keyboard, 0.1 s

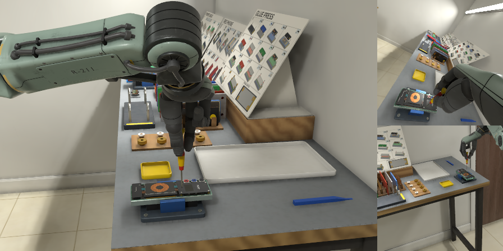R -14 277 647, 0 99 13, 19 -13 97, 1, tips 21 45 148, 31 66 151, 8 63 149, -14 50 70. Base. Camera 425, 0 35 94, 100 0 0

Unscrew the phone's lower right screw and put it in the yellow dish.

> a1 w1 e8 x1
